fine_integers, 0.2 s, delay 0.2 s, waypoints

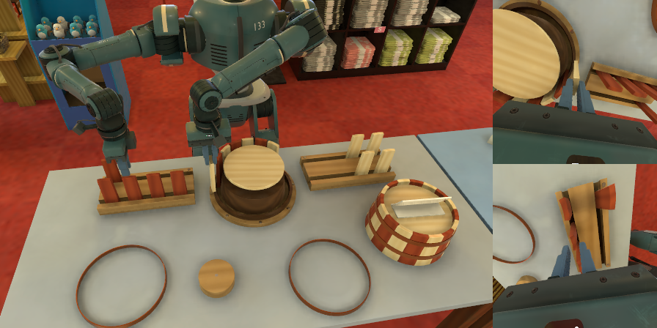R 425 -358 156, 0 0 -100, -100 1 0, 19. L 433 -128 162, 0 0 -100, 2 -100 0, 10. Base. Camera 1133 -154 830, -70 13 -70, 17 99 1
42523,-35829,15610,-22094,22292,31,1887,43257,-12792,16163,31381,367,-48,986,0,0,0

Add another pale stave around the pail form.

42528,-35768,15614,-22095,22293,33,1887,43265,-12598,16040,31333,318,-64,0,41,-29,-1
